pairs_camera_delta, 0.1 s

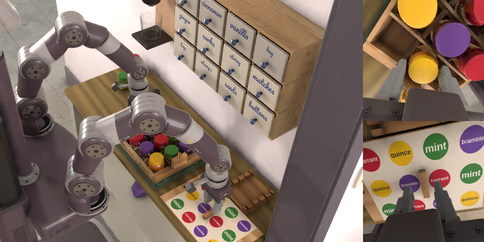R 99 267 1597, -4 71 70, 58 59 -56, 36. L -146 -13 1843, 2 73 68, -39 63 -67, 57. Base. Camera 1357, 4 -72 -70

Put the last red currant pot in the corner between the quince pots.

R: position x=+0 y=+0 z=+0 | L: position x=-7 y=-26 z=-16 rotation rx=-0.3 ry=-0.4 rz=-1.1 | base forward=+0 left=+0 turn_left=+0.0
